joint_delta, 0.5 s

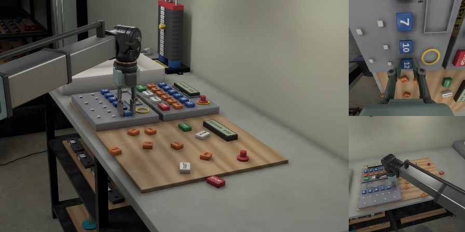R joints -36 92 193 194 0 -92 -52, 738 493 58, 0 0 -100, 100 -4 0, 26. Torso joints 616. Base. Camera 169 -889 618, 44 82 -36, 89 -46 3

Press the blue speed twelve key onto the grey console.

R500499500500501501500515 B500500500
